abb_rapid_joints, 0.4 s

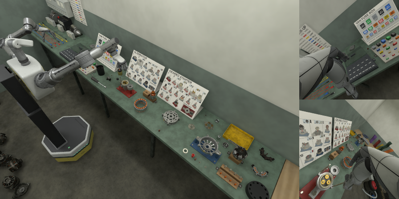R joints 120 72 -122 81 -95 92 -80, 627 -473 281, -9 -8 -99, 18 -98 6, 18, tips 16 27 122, 17 75 124, 7 47 80, -11 44 71. L joints -9 85 44 138 87 -89 42, 432 457 305, 0 0 -100, -100 0 0, 104, tips 9 10 133, 25 -112 135, 6 -113 135, -11 -113 131. Torso joints 700. Base. Camera -125 -1435 1254, 50 42 -76, 66 -75 2
T_ROB_R: MoveAbsJ [120.0,71.6,-122.4,80.5,-94.9,92.3,-80.5], vmax, fine, tool0;
T_ROB_R: g_MoveTo 18.2;
T_ROB_R: Set_thumb [15.8,26.7,122.1];
T_ROB_R: Set_index [17.2,75.0,123.8];
T_ROB_R: Set_middle [6.9,47.2,79.8];
T_ROB_R: Set_ring [-10.8,43.6,71.0];
T_ROB_L: MoveAbsJ [-9.4,85.4,43.6,137.6,87.1,-89.2,42.3], vmax, fine, tool0;
T_ROB_L: g_MoveTo 103.7;
T_ROB_L: Set_thumb [8.8,9.9,133.1];
T_ROB_L: Set_index [24.9,-112.5,134.8];
T_ROB_L: Set_middle [6.5,-112.6,135.3];
T_ROB_L: Set_ring [-11.4,-113.3,131.3];
Set_torso [700.3];
Set_base [0.0,0.0,0.0];

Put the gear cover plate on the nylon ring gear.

T_ROB_R: MoveAbsJ [119.9,71.6,-122.4,80.3,-94.9,92.1,-80.6], vmax, fine, tool0;
T_ROB_R: g_MoveTo 18.3;
T_ROB_R: Set_thumb [15.7,26.5,122.0];
T_ROB_R: Set_index [17.0,75.0,123.8];
T_ROB_R: Set_middle [6.9,46.7,79.6];
T_ROB_R: Set_ring [-10.8,43.2,70.4];
T_ROB_L: MoveAbsJ [-9.3,85.7,43.4,137.8,87.1,-89.0,42.7], vmax, fine, tool0;
Set_base [1.2,-9.6,0.0];
